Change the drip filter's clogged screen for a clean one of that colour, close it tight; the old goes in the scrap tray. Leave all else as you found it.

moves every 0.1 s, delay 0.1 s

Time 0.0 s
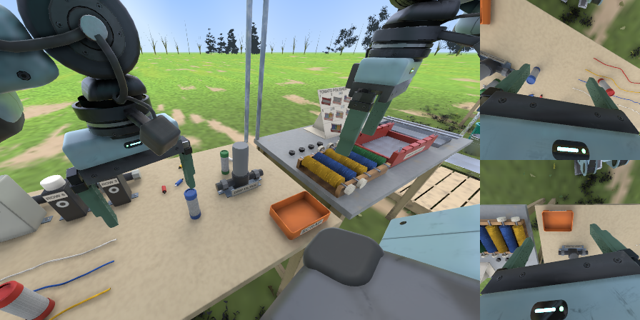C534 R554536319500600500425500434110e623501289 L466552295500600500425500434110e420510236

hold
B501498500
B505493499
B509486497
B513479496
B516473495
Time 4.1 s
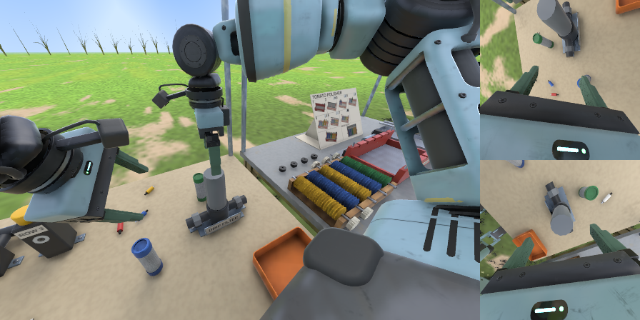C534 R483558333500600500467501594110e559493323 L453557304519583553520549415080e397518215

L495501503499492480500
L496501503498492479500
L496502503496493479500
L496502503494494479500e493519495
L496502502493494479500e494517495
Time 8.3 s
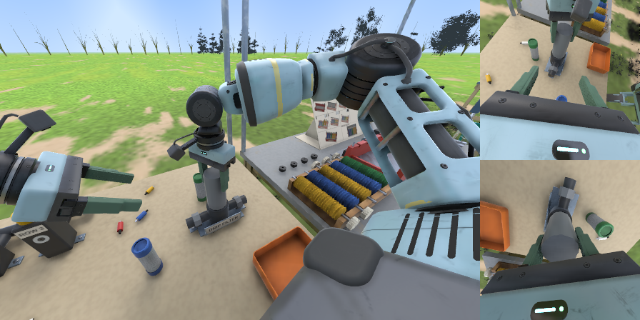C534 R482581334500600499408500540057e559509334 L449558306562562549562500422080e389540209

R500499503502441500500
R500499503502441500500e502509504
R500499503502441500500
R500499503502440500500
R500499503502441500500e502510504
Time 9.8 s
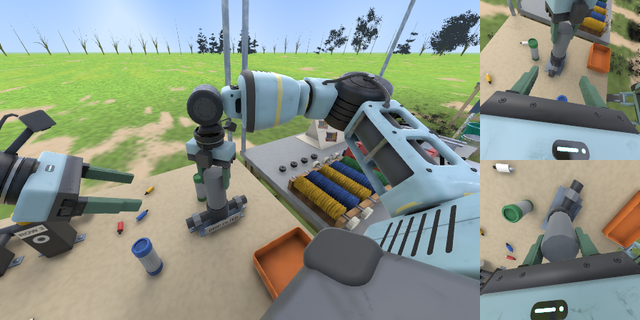C534 R483580334501600499600499493057e560524340 L449558306562562549562500422080e389540209

R500499502502445501500
R500499502502445501500
R500499502501443501500
R501499503501441501500e503507502
R501499503501443501511
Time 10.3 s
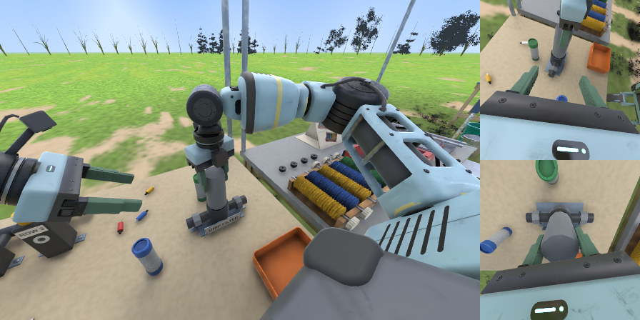C534 R482580334501600499562500579057e560525340 L449558307562562549562500422080e389541209

R501499503501461501500
R501499503501485501500
R501499503501497501500
hold
hold
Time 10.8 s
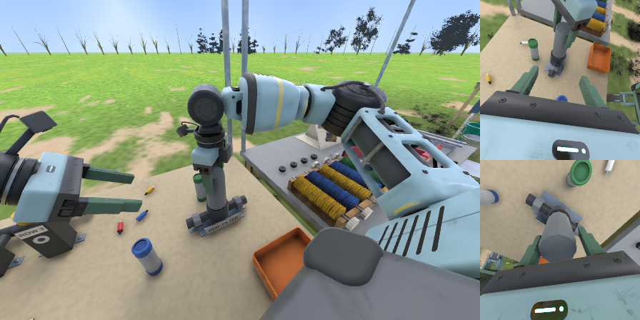C534 R482580334500600500520500598068e560527340 L449558306562562549562500422080e389541209

R500500499500502500500
R500500499500520500500
R500501500500544501500e500497499
R499500500500556501500
R500500500499559501500e500496499
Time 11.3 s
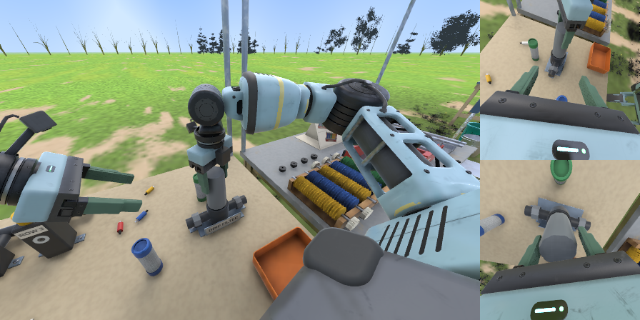C534 R482580334500600500569500573068e560525340 L449558306562562549562500422080e389540209

R500500500499559501500
R500500500499559501500
R500500500500558500500e499494498
R500500499500558500500
R500500500499559501500
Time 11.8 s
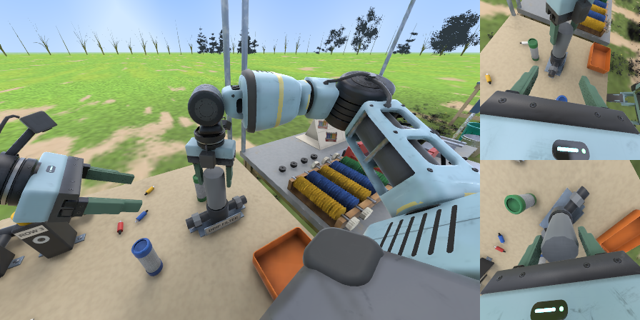C534 R483580334500600500595500470068e560522339 L449558306562562549562500422080e389541209

R499499500499560501500e500494498
R500500500499560500500
R500501499499559500500
R500500500500558501500e500492497
R500499500500558501500
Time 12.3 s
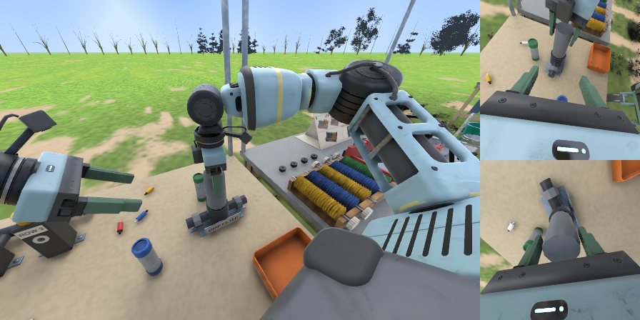C534 R482580334500600500514500401068e560517337 L449558306562562549562500422080e389540209

R500500500499559501500e499493497
R500500500499559501500
R500500500499559500500e499492497
R499500499499559500500
R500500500500559501500
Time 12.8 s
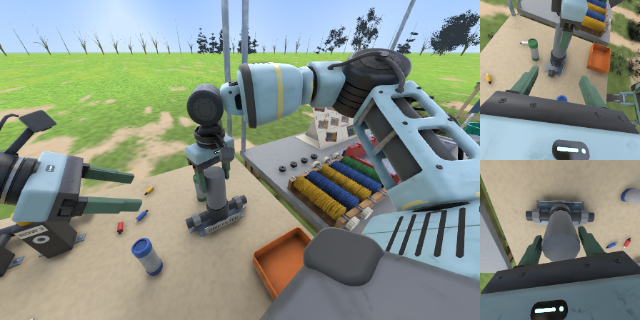C534 R482580334500600500416500445068e559513335 L449558307562562549562500422080e389541209

R500500500500557501460e500492496
R500500499499538500460
R500500500499515500460
R500500500500503500490
R500500500500498500490
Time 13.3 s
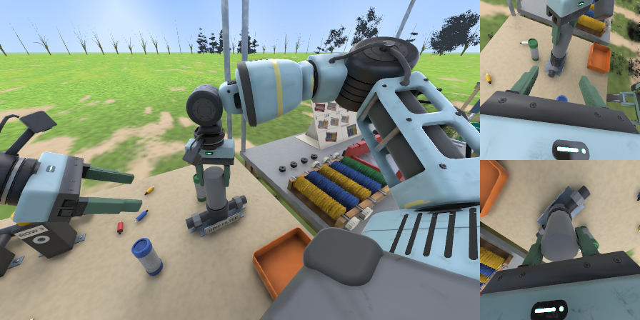C534 R482580334500600500400500500058e559510334 L449558306562562549562500422080e389541209

R500500500500479500490
R500500500500456500500
R500500500501444500500
R500499501501441500500e502511505
R501499501501441499500
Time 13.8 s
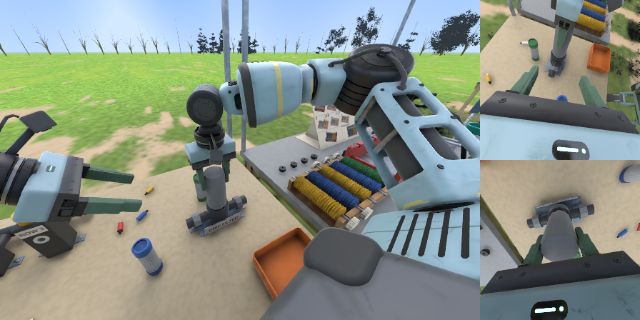C534 R482580334500600500422499437058e560512335 L449558306562562549562500422080e389541209

R501499501502442500500
R501499501502441500500e501510504
R501499502502441499500
R502499502502442499500
R502499503503441500500e501506502
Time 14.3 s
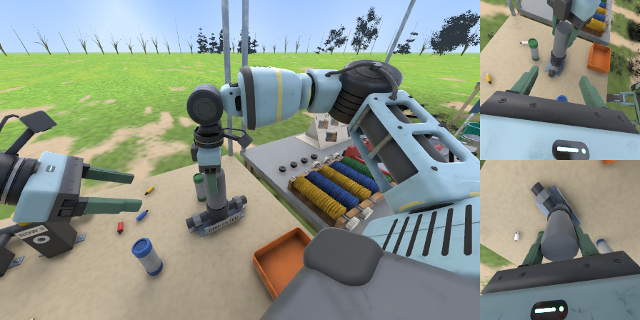C534 R482580334500600498522499403057e560518337 L449558306562562549562500422080e389540209

R502499503503442500500
R501499504503441500500e501509503
R501499504503440500500
R501499504503441501500
R501499504503441501500
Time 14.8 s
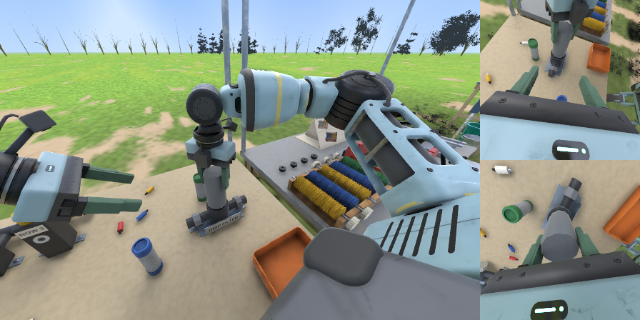C534 R482580333501600498598499478058e560522339 L449558306562562549562500422080e389540209

R501499504502442501500e502507502
R500499504502442501500e502510503
R500499504502442501500
R500499504502441501500
R500499504502443501500e502504501
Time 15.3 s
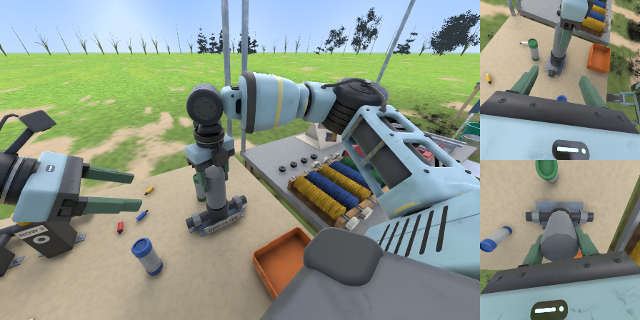C534 R483580333501600499562500578057e560525340 L449558307562562549562500422080e389540209

R499499504501462501500e501504501
R499499504501485501500e501504501
Re502500500
hold
hold
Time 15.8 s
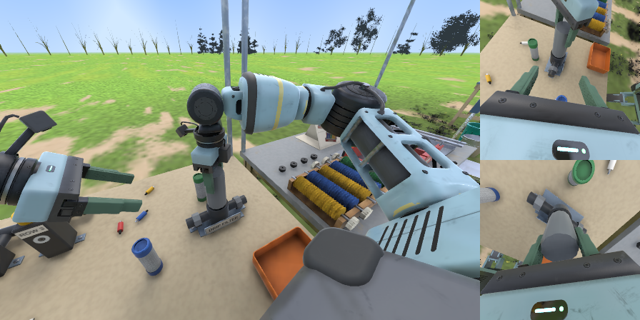C534 R483580334501600499520501598057e560527341 L449558307562562549562500422080e389541210

R499499503501501501511
hold
hold
R500500501
R500500500501502500500
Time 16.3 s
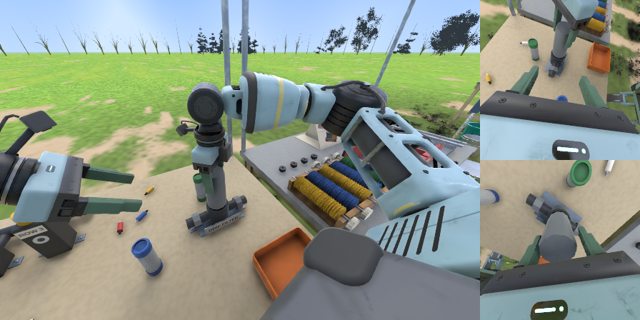C534 R482579334500600500520500598068e560527340 L449558306562562549562500422080e389541209

R500500499500519500500
R500500499500542501500e500497499
R500500500500554501500
R500500500499558501500
R500500500499558501500e500496499
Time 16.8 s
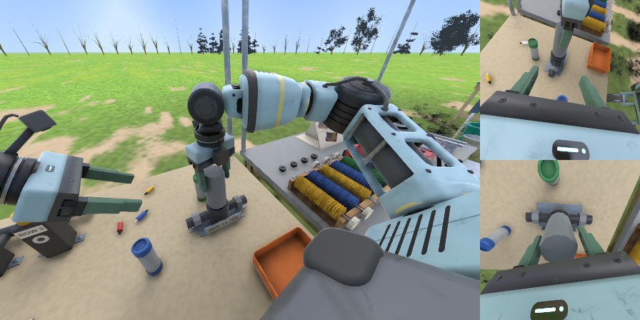C534 R482579334500600500582500558068e561524339 L449558306562562549562500422080e389540209

R500500499500559501500
R500501499499558500500
R500500499499558501500e500494498
R500500500500558501500
R500500500499559500500e500494498
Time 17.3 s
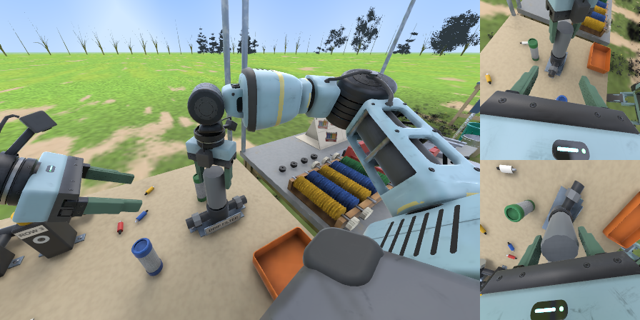C534 R483580334499600500587501451068e561521338 L449558306562562549562500422080e389541209

R500499499499559500500
R500500499499558501500
R500500500500558501500e500495498
R500500500499559500500
R500500500499558500500
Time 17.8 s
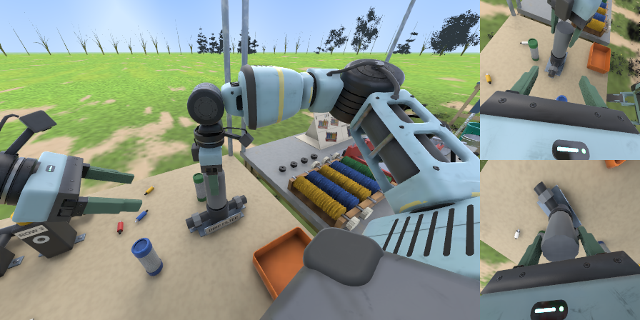C534 R483579334500600500505500400068e561518337 L449558306562562549562500422080e389540209

R500500500500559501500
R500500500500559501500e500492497
R500500500499558501500
R500500500499559501500
R500500500499558500460e498491495
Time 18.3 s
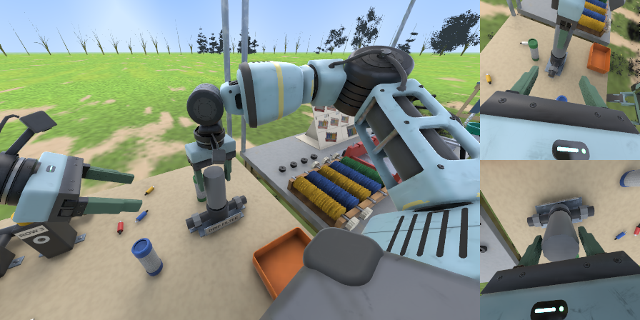C534 R483580334500600500412500452068e560513335 L449558307562562549562500422080e389541209

R500500499499541500460
R500500500500518500460
R500499500500504500490
R500499500500499500490
R500499500501482500490
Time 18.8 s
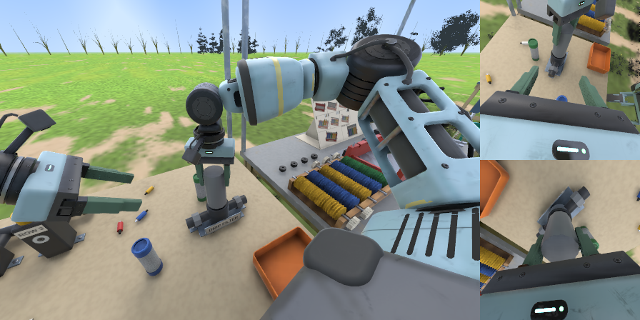C534 R483579334500600500400500499057e559509334 L449558306562562549562500422080e389540209

R500499500501458500500
R500499500501445500500e503512506
R501499501501441500500
R501499501501440500500
R501499501502441500500
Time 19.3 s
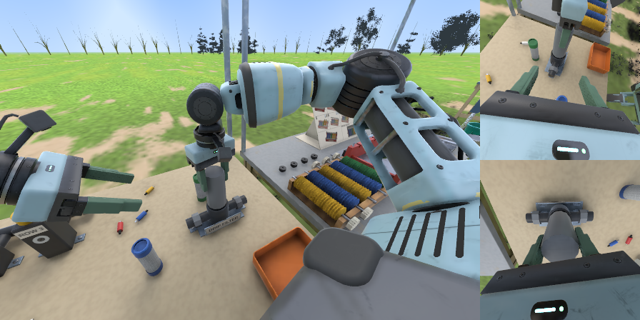C534 R483580334500600499445499417057e560515336 L449558306562562549562500422080e389540209

R500499501502441500500e501509504
R501499501502441500500
R501499501502441500500
R501499501502441500500e501509503
R501499501503441500500
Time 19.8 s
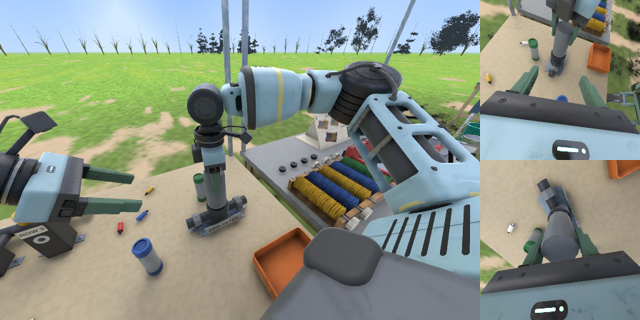C534 R483580334500600498551498414057e560520338 L449558306562562549562500422080e389541209

R501499501503441500500
R501499501502442501500
R501499502502441501500e502507502
R501499502502441501500
R501499502502441501500e502507502
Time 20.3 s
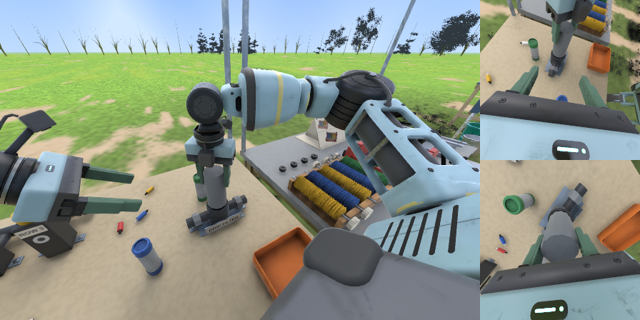C534 R483579334501600499600499498057e560522339 L449558306562562549562500422080e389540209

R501499501502441501500
R501499501502441501500e502507502
R501499502501442500500
R501499502501443500511
R501499502501459500500e501504501
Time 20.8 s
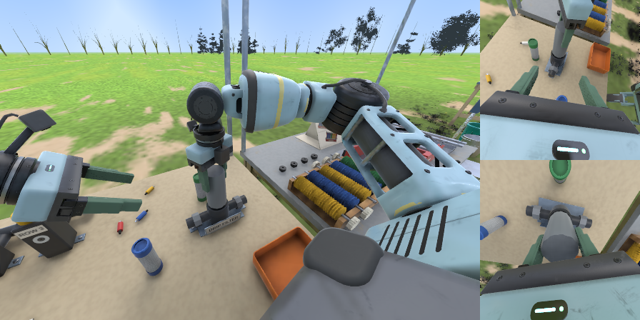C534 R482579334500600500535500594062e560526340 L449558306562562549562500422080e389540209

R501499501501483500500
hold
hold
R500501499500518501500
R500501499500542501500
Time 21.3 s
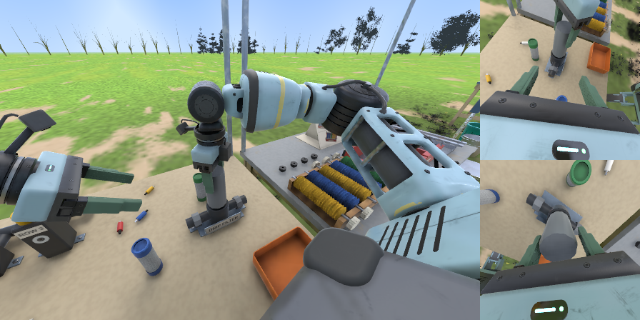C534 R483579334500600500524500597068e560526340 L449558306562562549562500422080e389540209

R500500500499556501500e500496499
R499500500499559501500
R500500500499559500500
R500500500499559500500e499493498
R500500500500559501500
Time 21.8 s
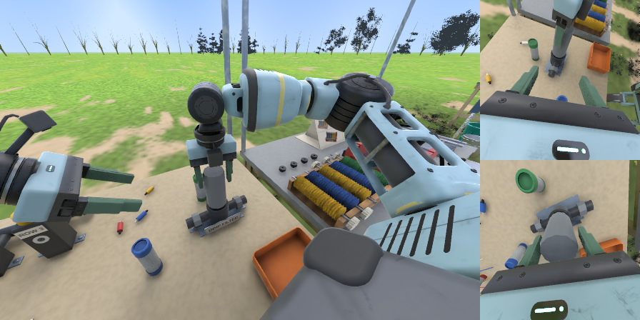C534 R483579334500600500596500527068e561523339 L449558306562562549562500422080e389540209

R500500500500559501500e500494498
R500500499499558501500
R500500500499558501500e499494498
R500499500499558500500
R500500500499559500500e499494498
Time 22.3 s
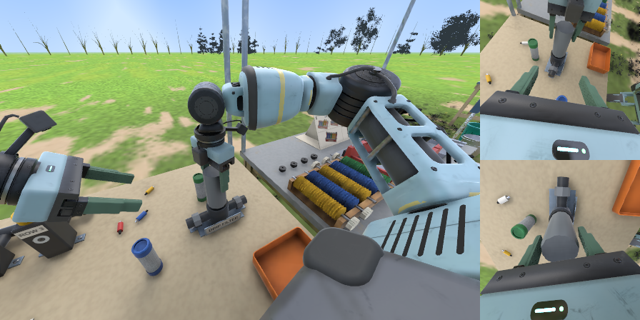C534 R483579334500600500557500418068e561519338 L449558306562562549562500422080e389541209

R500500500500559501500
R500500500499559501500
R500500499499559501500e499493497
R499500500499558500500
R500500500499558500500
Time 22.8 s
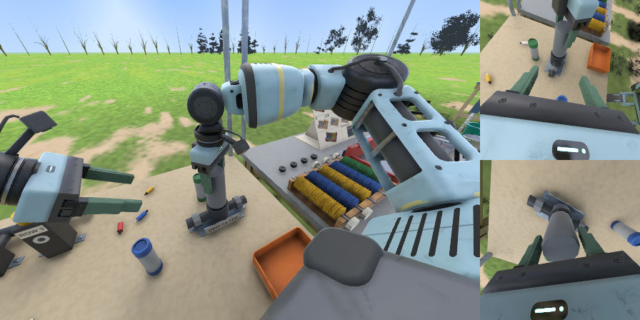C534 R483579334500600500461500408068e561516337 L449558306562562549562500422080e389540209

R500500499500559501500e499491496
R500500499500559501500 L500500500
R500500500499559501500
R499500500499559501500e498490495
R500500500499557500460
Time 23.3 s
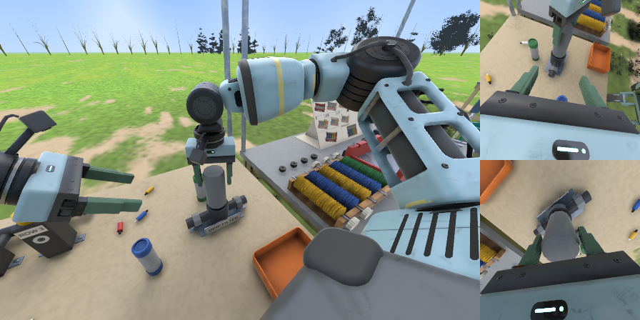C534 R482579334500600500400500507068e560509333 L449558307562562549562500422080e389541209

R500500500499540500460
R500500500500517500460
R500500500500504500490
R500500500500500500490
R500500500500500500490
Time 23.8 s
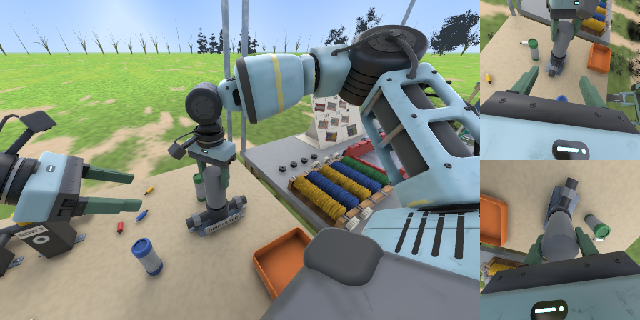C534 R483579334500600500410500543058e559507332 L449558307562562549562500422080e389540209

hold
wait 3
R500499500501475500500
R500499500501450500500e504512506
R500499500501441500500
R500499501501441500500
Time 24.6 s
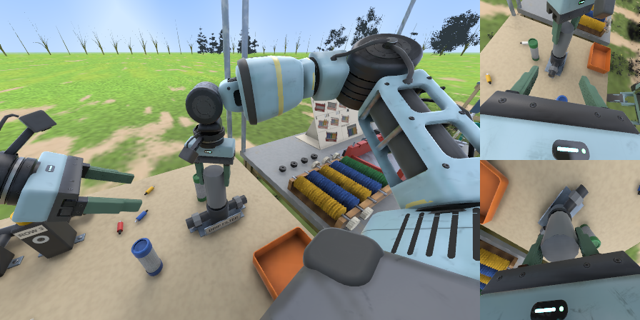C534 R483579334500600500401500485058e560510334 L449558306562562549562500422080e389540209

R500499501501441500500
R500499501501442500500e502510505
R501499501502442500500
R501499501502441500500
R501499501502441500500e501510504
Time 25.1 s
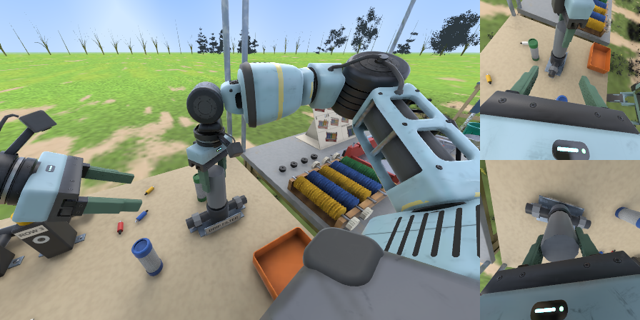C534 R483579334500600499471499404058e561516336 L449558307562562549562500422080e389540209

R501499502502441500500
R501499502502441500500
R501499502503442500500e501506502
R501499502503442500500
R501499502503441500500e501506502
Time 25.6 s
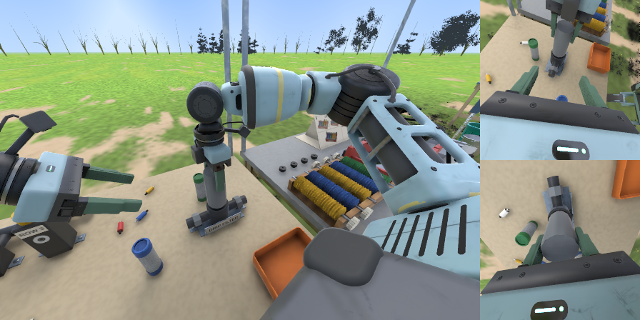C534 R483579334500600498566499425057e561519338 L449558306562562549562500422080e389540209

R501498502503441501500
R501497502502441501500e502506502
R501496502502442501500
R501495502502442501500e502506502
R501494502502441501500e502507502
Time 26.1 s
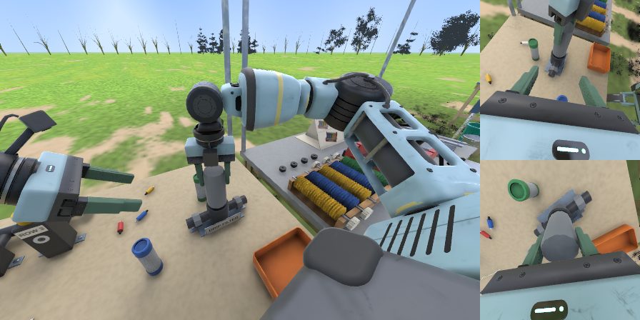C534 R483579334501600499596499526057e560523339 L449558307562562549562500422080e389540209

R501494502502441501500e502504501
R501493502502440501500e502504501
R501493502502445501500
R501496502501466501500
R500500500500488500500
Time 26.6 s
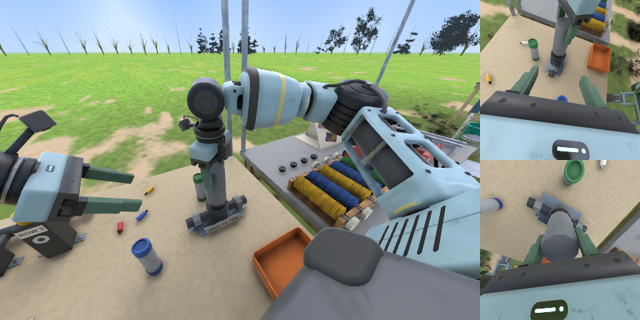C534 R483577334499600500522500597057e560526340 L449558306562562549562500422080e389540209

hold
hold
hold
hold
R500493500
R500486500
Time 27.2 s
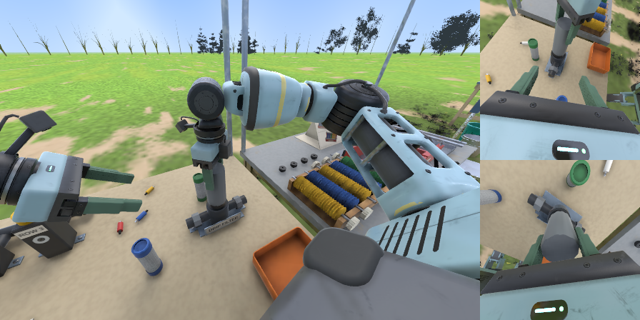C534 R483577334500600500521500598057e560526340 L449558306562562549562500422080e389540209

R500477500
R501469499
R501461499e496485495
R501455499e495483494 L501500501
R501456499e494481493 L509502507
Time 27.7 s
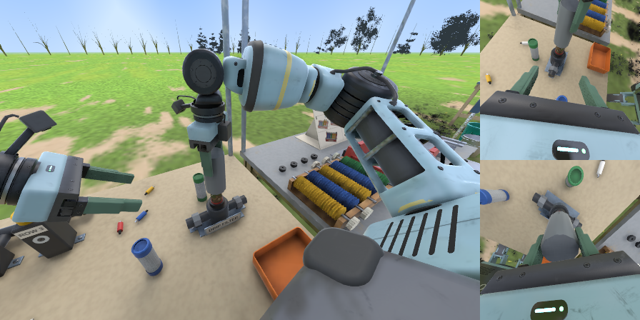C534 R483563334499600500521500598057e560520338 L449558306562562549562500422080e389540209

R504461501500501500500e497484494 L518505514
R519471508500505500500e512492496 L529509523
R536481516500510500500e530497497 L537511529
R548490521500513500500e542497494 L541511531
R554495522500515500500e547500492 L538509529
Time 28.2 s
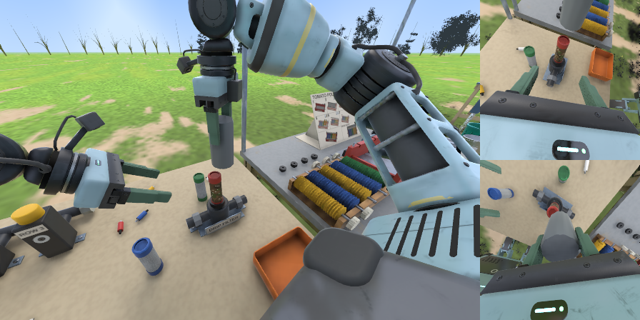C534 R493543339499600500531500595057e570513335 L463562318562562548562500421080e398540225

R555498522500516500500e546504491 L528509521
R553498522500515500500e543507490 L517504514
R550499521500514500500e537506489 L509503508
R546499520499513499500e532505488 L505502504
R535499515500510499500e523503490
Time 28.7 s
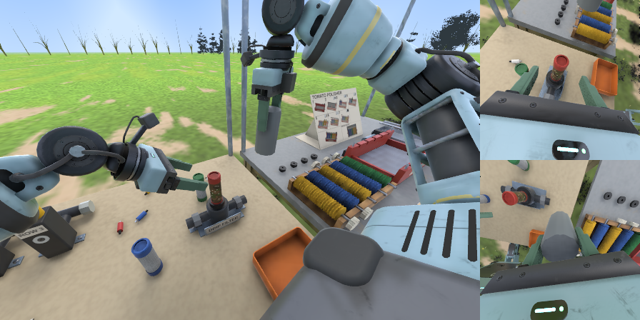C534 R520542351499600500555500584057e590516331 L474566327562562549562500422080e405540233

R523499510500507500500e515503493
R512499505500504500500
hold
hold
hold
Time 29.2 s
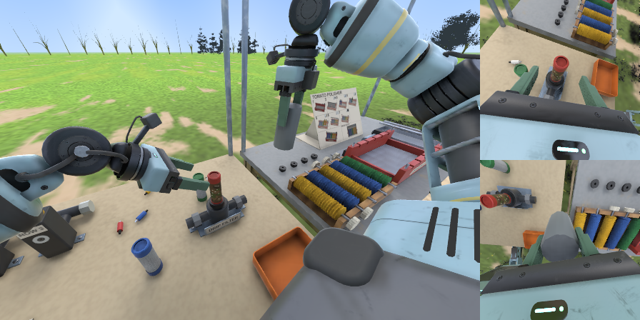C534 R531542356500600500564500577057e597517328 L474565328562562549562500422080e405540233

hold
hold
R499499500
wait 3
L508506505500501500480
L516512510500501500474
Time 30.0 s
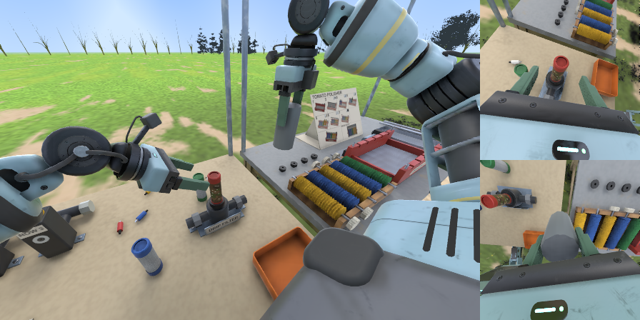C534 R531542356500600500564500577057e597517328 L475566328562562548562500421075e406541234

L519516513
L518516513
L516514512
L513512509
L507507505
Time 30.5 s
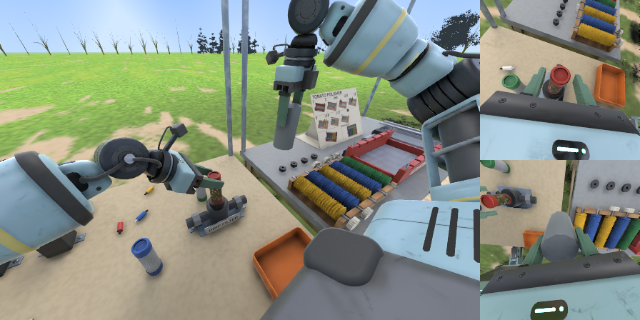C534 R531542356500600500564500577057e597517328 L484574335562562548561500421054e413545241

hold
hold
L500500499500500499460
L500500500500500500460
L500500500500500500460
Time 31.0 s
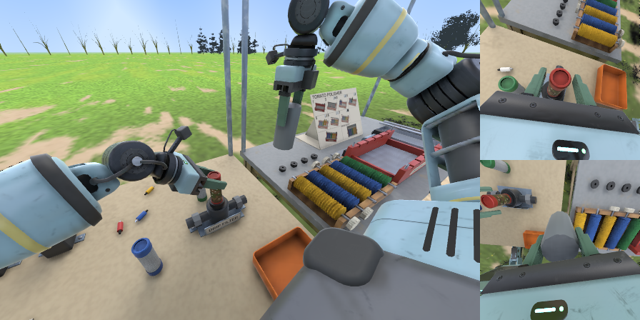C534 R531542356500600500564500577057e597517328 L485575336562562548561500421037e414545242

L500499500500500500463
hold
hold
hold
L500495500
L500489500
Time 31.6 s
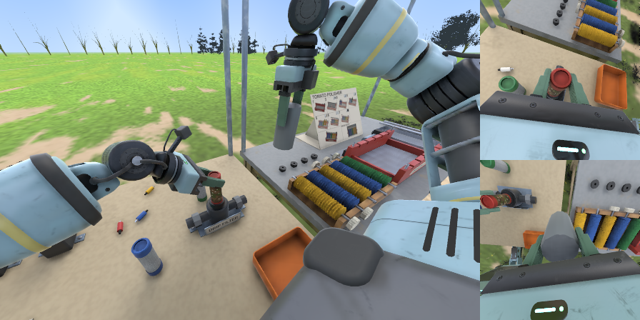C534 R531542356500600500564500577057e597517328 L485574336562562548561500421034e414545242

L500485500
L501484498502501501500
L507486492508509507500
L513490486516518514500
L519495481521525520500
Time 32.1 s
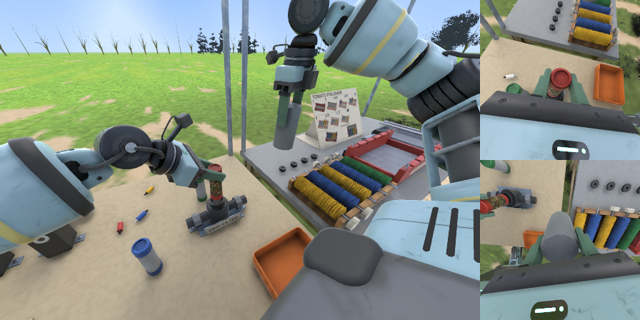C534 R531542356500600500564500577057e597517328 L488567332562563547549517414034e414541241

L521499478524529523500e501490499
L522501477525532523500
L522501477525532522500
L522502477525533522500
L521502477525533522500
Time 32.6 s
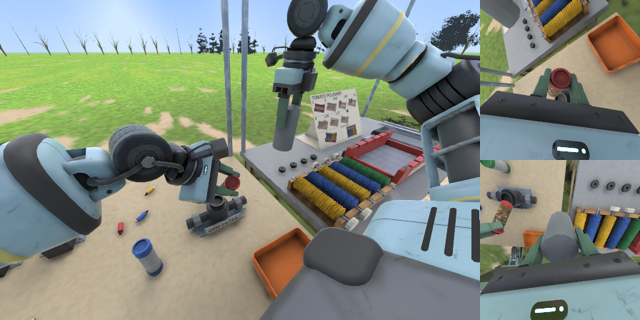C534 R531543357500600500564500577057e597518328 L499568322559568543487561422034e415539242

L522505477525534521500
L521508478524534521500
L520513479523535520500
L520518479523536520500e509499506
L519524479523536519500e508499505
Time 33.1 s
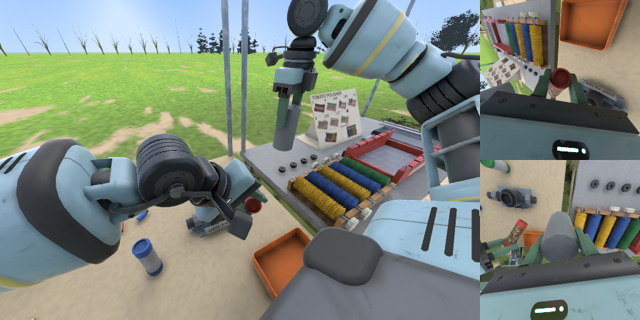C534 R531542357500600500564500577057e597518328 L511572310556574537425564484034e418538244

L519528480524536519500e509503506
L518530481523536518500
L517532481522537518500
L515529483520535517500
L515526484518532515500
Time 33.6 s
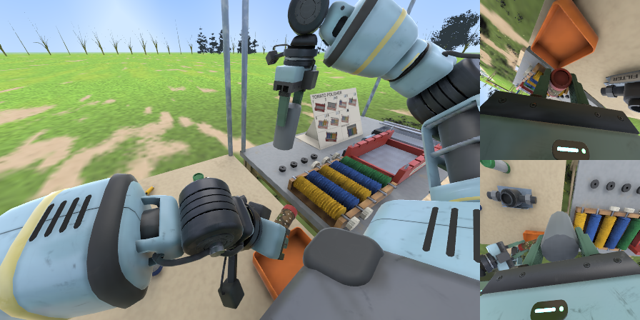C534 R531542356500600500564500577057e597517328 L521588299552579532425525561034e423539248

L512520488514525511500
L508515491510517507500
L503507495505509504500
hold
hold
